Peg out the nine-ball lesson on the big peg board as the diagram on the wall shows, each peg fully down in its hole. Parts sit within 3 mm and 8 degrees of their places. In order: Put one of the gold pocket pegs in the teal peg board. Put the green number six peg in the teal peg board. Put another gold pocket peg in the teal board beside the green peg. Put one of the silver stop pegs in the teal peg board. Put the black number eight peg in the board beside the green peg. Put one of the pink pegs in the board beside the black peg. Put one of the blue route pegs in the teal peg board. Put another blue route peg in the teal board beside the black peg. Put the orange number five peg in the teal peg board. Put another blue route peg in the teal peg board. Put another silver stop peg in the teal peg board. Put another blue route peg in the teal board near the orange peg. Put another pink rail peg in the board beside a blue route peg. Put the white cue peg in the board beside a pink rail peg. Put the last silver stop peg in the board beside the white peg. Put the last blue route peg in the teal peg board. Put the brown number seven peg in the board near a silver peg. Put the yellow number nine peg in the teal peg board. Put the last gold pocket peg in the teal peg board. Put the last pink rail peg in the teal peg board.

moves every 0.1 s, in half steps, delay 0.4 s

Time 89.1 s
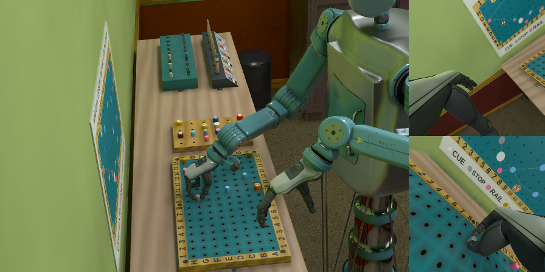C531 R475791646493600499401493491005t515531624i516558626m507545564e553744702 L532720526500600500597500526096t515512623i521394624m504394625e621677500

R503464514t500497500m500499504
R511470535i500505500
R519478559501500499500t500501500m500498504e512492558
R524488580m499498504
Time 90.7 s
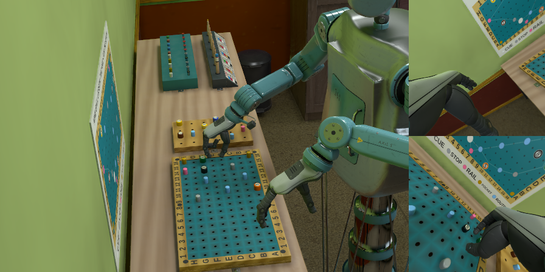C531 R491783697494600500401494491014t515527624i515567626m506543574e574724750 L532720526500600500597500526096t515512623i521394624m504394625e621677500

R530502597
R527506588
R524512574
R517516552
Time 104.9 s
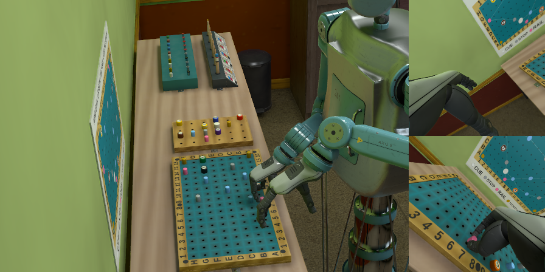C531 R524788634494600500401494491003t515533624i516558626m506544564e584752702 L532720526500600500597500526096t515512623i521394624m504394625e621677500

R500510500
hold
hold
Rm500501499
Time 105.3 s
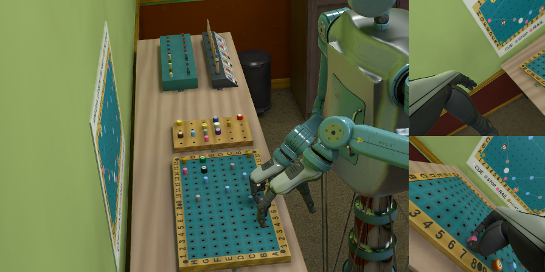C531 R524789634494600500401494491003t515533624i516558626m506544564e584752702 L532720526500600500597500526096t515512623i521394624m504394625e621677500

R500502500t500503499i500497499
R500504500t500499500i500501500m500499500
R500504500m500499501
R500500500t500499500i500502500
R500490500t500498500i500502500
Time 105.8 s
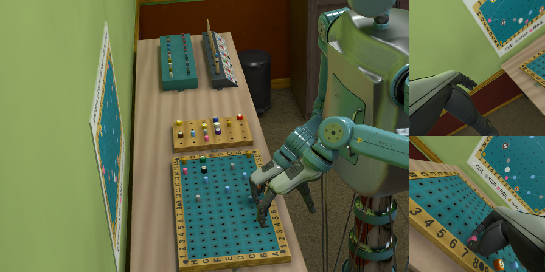C531 R524790634494600500401494491004t515532624i516558626m506545564e584752702 L532720526500600500597500526096t515512623i521394624m504394625e621677500

R499480501t500496500i499503500
R497470506t500491500i499511500m500499503
R496464513500502500500t500493500m500498504
R491468536500504500500t500497500m500500507
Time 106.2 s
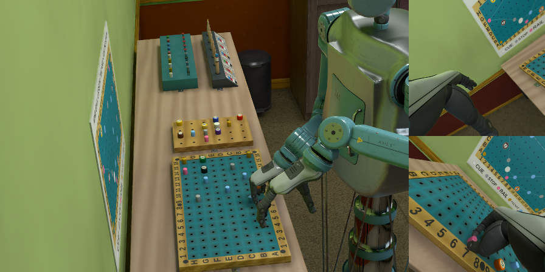C531 R524791634494600500401494491006t515531624i516560626m506544564e584752702 L532720526500600500597500526096t515512623i521394624m504394625e621677500

R484478559500504500500e493490548
R475490586500504500500e493482575
R471498604500504500500m500500502e498474591
R470500611500504500500m500500502e502466595
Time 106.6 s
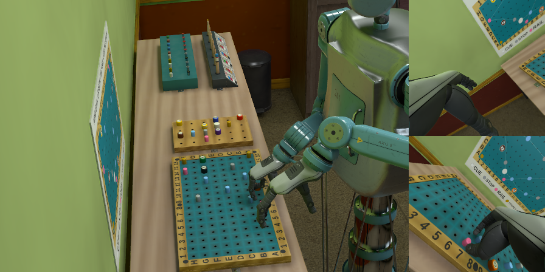C531 R524784636494600500401494492018t515523624i515569626m506542568e584751704 L532720526500600500597500526096t515512623i521394624m504394625e621677500

R470500611500504500500m500500502e502458595
R469500613500506500500t500499500e502450592
R469502613e502444589
R469500613500504500500e502438583
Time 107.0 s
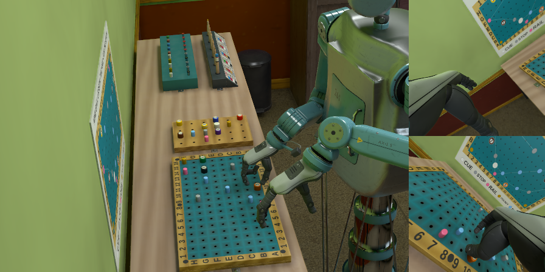C531 R519782655494600500400494495018t515524624i515571626m507543572e584746722 L532720526500600500597500526096t515512623i521394624m504394625e621677500

R470500611500506500500e501432578
R470500611e500428571
R469502613501504501500e501426564
R469502613501504501500e498426555
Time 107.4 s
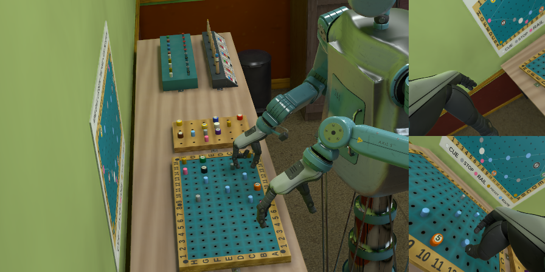C531 R512783679494600500400494498019t515523624i515571626m507543574e584734741 L532720526500600500597500526096t515512623i521394624m504394625e621677500

R469502613500506500500e497428547
R469500613500506500500e494432538
R470500611e493436531
R470502611501504501500e488442524
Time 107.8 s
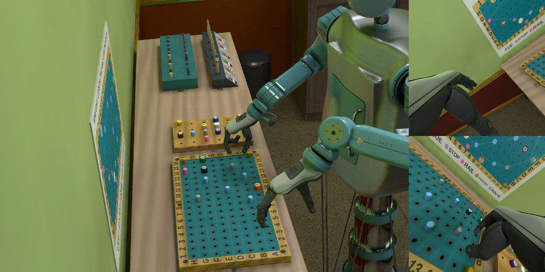C531 R506783703494600500400494501019t515523624i515571626m507543574e584719755 L532720526500600500597500526096t515512623i521394624m504394625e621677500

R469502613501506501500e485448519
R469500613501506499500e478452515
R471502610501504499500e472454512
R475506594e466464507
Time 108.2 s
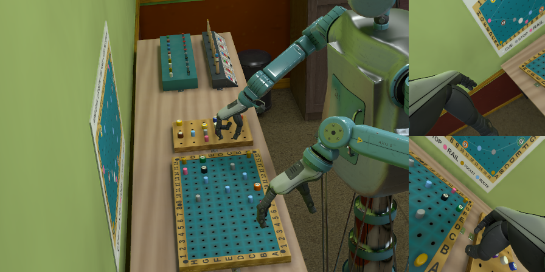C531 R500783726494600500400494504019t515523624i515571626m507543574e583705762 L532719526500600500597500526096t515512623i521394624m504394625e621677500

R479510576501502501500e468472503
R485512551e472490498
R491514530e483496498
R496508513e493500499
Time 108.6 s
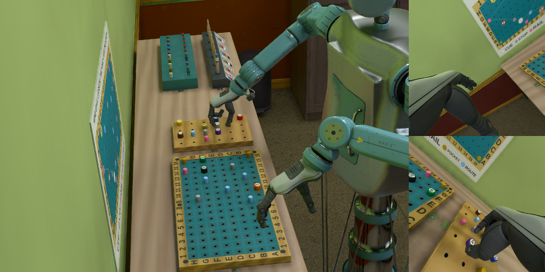C531 R494783750494600500400494507019t515523624i515571626m507543574e577695765 L532720526500600500597500526096t515512623i521394624m504394625e621677500

hold
hold
hold
R501516501t500504500i500493499
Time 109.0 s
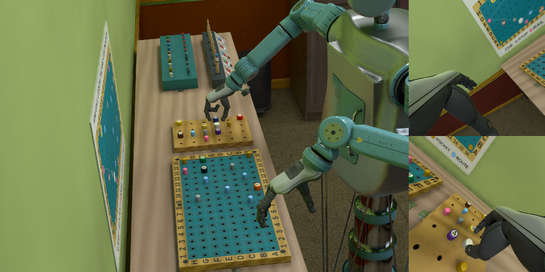C531 R491786759494600500401494508019t515523624i515571626m507543574e573693765 L532720526500600500597500526096t515512623i521394624m504394625e621677500

R500528500
R500528500t500504500i500494500
R500518500t500503500i500496500
R500510500t500503500i500496500
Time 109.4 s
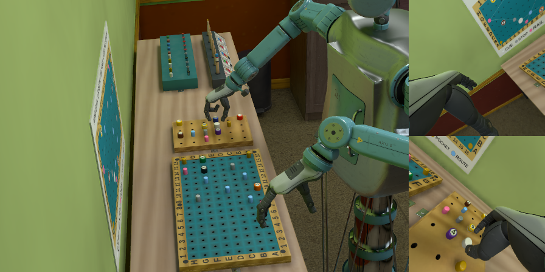C531 R491787760494600501401494508018t515524624i515570626m507543574e573694765 L532719526500600500597500526096t515512623i521394624m504394625e621677500

Rt500503500i500495500
Rt500499500i500498500
R500498500t501503499i501497499
R500488500t501507499i501494498m500500497
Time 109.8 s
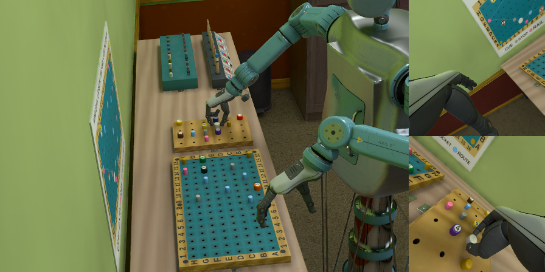C531 R491791760494600501401494508010t515528624i515563625m507543574e573698763 L532719526500600500597500526096t515512623i521394624m504394625e621677500

R500474500t501507498
R501462496t501508498i501494498m500500497
R502458486i501493498m500500497
R507464463t500507499m500500497
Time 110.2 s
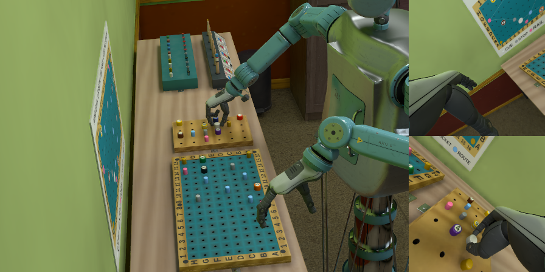C531 R491790760494600501401494508009t515528624i516561625m507543573e573697764 L532720526500600500597500526096t515512623i521394624m504394625e621677500

R513474439m500500497
R518486416
R520494399m500500497
R522498392e511544488
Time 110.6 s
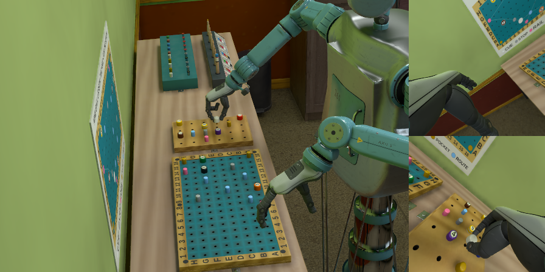C531 R492782756494600501401494508008t515529624i516561625m507544569e575692765 L532720526500600500597500526096t515512623i521394624m504394625e621677500

R520500390
R522500392t501507498m500501498
R523502390
R523502390499500499500
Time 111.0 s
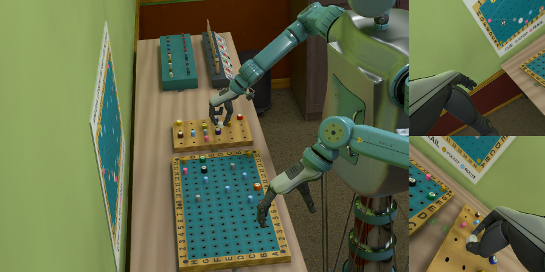C531 R496780736494600501401494508008t515529624i516561625m507544566e580700764 L532720526500600500597500526096t515512623i521394624m504394625e621677500

R523500390
R522500392
R522500392
R522500392e489574432
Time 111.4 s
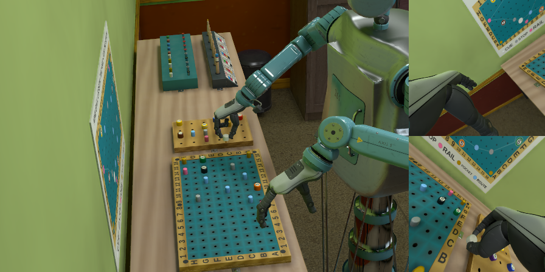C531 R500781713494600501401494509009t515529624i516561625m507545564e580714758 L532719526500600500597500526096t515512623i521394624m504394625e621677500

R523500390e487568425
R522502392e489566418
R522502392e490562411
R523500393e490554408
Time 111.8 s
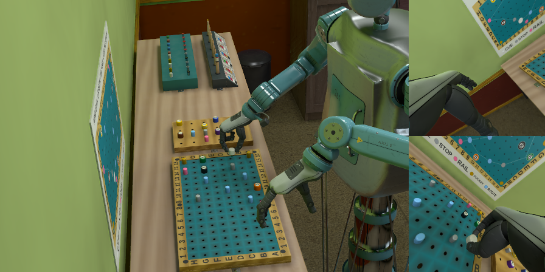C531 R504780690494600501401494509009t515529624i516561625m507545564e578730745 L532719526500600500597500526096t515512623i521394624m504394625e621677500

R523500393e489546406
R522500392e491538404
R523500390e492530403
R523500390e492522403
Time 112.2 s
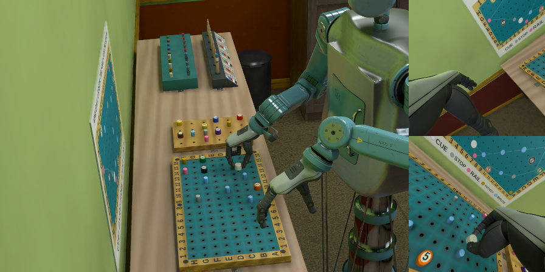C531 R509781667494600501401494508009t515529624i516561625m507545564e576743727 L532720526500600500597500526096t515512623i521394624m504394625e621677500

R522502394e495516405
R518506407e497510418
R516512424e499504436
R512518449e500502459
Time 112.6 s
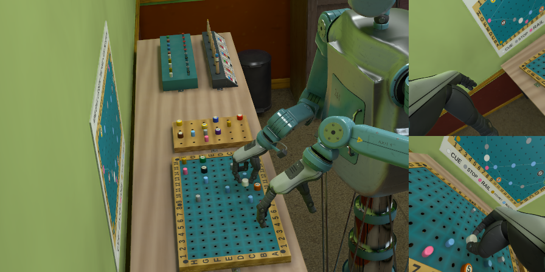C531 R514781644494600501401494508009t515529624i516561625m507545564e574750706 L532719526500600500597500526096t515512623i521394624m504394625e621676500

R507524469
R504524484
R501520493
hold
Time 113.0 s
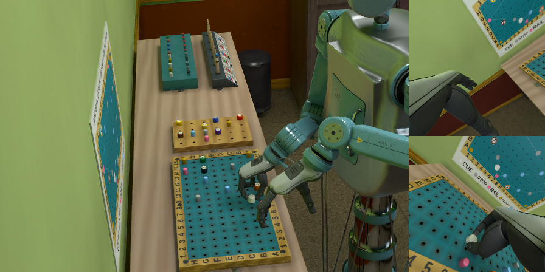C531 R517783628494600501401494508009t515529624i516561625m507545564e573751692 L532720526500600500597500526096t515512623i521394624m504394625e621677500

hold
hold
R499502501
R497506503
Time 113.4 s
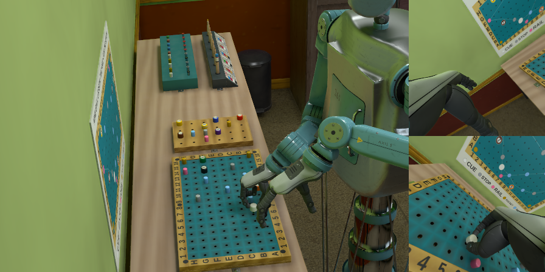C531 R517787626494600501401494508009t515529624i516561625m507545564e574751690 L532719526500600500597500526096t515512623i521394624m504394625e621677500

R497508503
R499508501
R500508500
R500508500
R500508500
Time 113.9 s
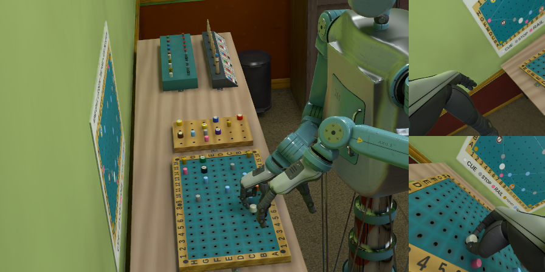C531 R517788626494600500401494508009t515529624i516561625m507545564e574751691 L532720526500600500597500526096t515512623i521394624m504394625e621677500

R500508500
R500510500
hold
hold
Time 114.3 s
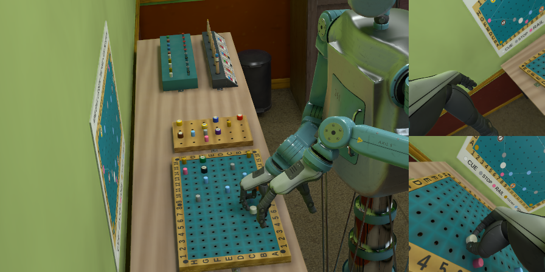C531 R517790626494600501401494508009t515529624i516561625m507545564e574751691 L532720526500600500597500526096t515512623i521394624m504394625e621677500

hold
R500502500t501505499i500496499
R500504500t500501500i500499500
Rt500499500i500501500
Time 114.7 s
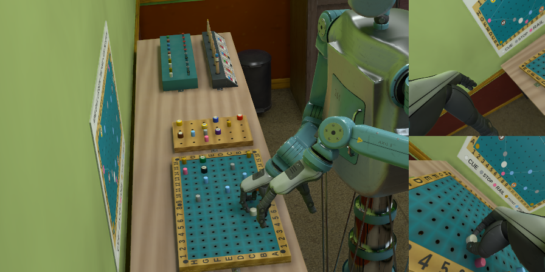C531 R517791626494600500401494508009t515529624i516561625m507545564e574751691 L532720526500600500597500526096t515512623i521394624m504394625e621677500

R500500500t500499500i500501500
R500492500t500498500i500502500
R499482501t500497500i500502500
R497470506t500496500i500504500
R495464514t500498500i500505500m500500502
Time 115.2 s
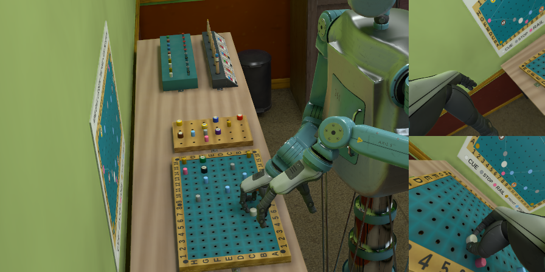C531 R517791626494600500401494508011t515528624i515563625m507545564e574751691 L532719526500600500597500526096t515512623i521394624m504394625e621677500

R489468536500498500500m500501504
R481478559500496500500m500500506
R475490583500494500500m499500506e490490581
R470496600m499499503e492484597
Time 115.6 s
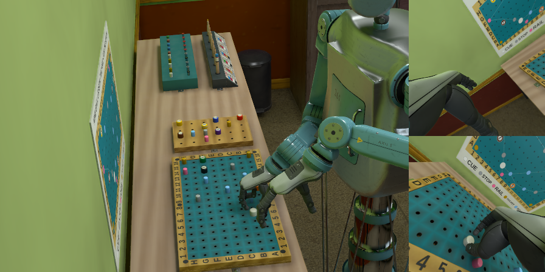C531 R517787627494600500401494508016t515525624i515566625m507545564e574751691 L532720526500600500597500526096t515512623i521394624m504394625e621677500

R467500609500496500500m500500502e495478602
R467502609500496500500m500500502e499472600
R466500607501496501500e499462598
R466500607501496501500e501454596
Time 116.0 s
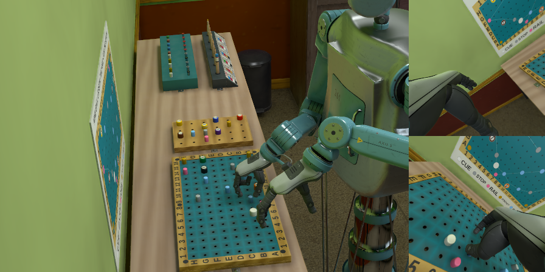C531 R512783641494600500400494505017t515524624i515569625m506545571e572750707 L532719526500600500597500526096t515512623i521394624m504394625e621676500

R467500609500496500500m500499501
R467500609500496500500
R467500609500496500500m500499501
R467500609500496500500m500500501
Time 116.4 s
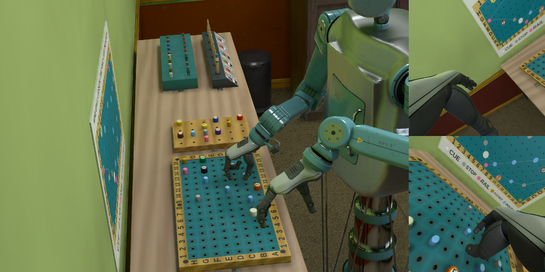C531 R505783664494600500400494502017t515524624i516569625m506544573e573742728 L532719526500600500597500526096t515512623i521394624m504394625e621676500

R466500607500496500500
R466500607500496500500e492422564
R466500607500496500500
R467500609500496500500
